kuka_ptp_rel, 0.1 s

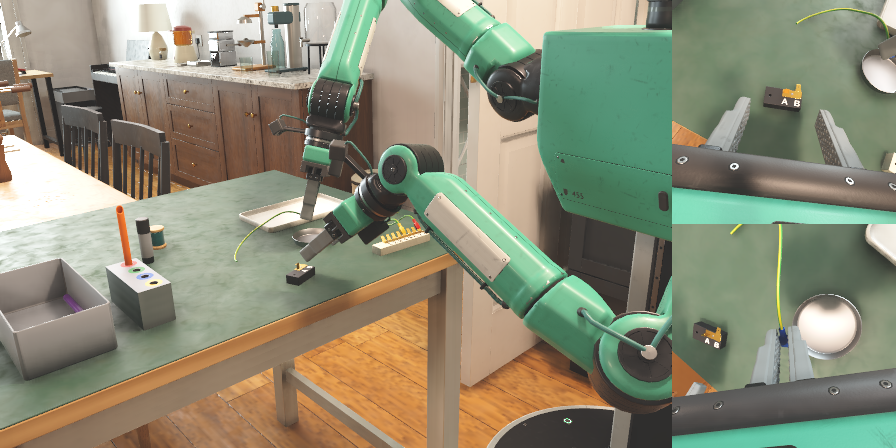R joints -14 129 -10 130 -89 30 86, 462 -410 69, 34 6 -94, -56 -79 -25, 9. L joints 52 -3 -61 99 -143 73 16, 525 -254 70, 33 -67 -66, -90 -44 0, 66. Torso joints 495. Camera 989 542 427, -50 -80 -33, -84 54 -4

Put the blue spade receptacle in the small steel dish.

R: PTP_REL {A1 0.44, A2 -0.52, A3 -1.30, A4 1.48, A5 -6.04, A6 1.04, A7 3.03}
R: GRIP(0.0)
L: PTP_REL {A1 0.50, A2 0.41, A3 0.79, A4 1.69, A5 0.34, A6 1.68, A7 1.00}
SET_torso({t1 -0.9})
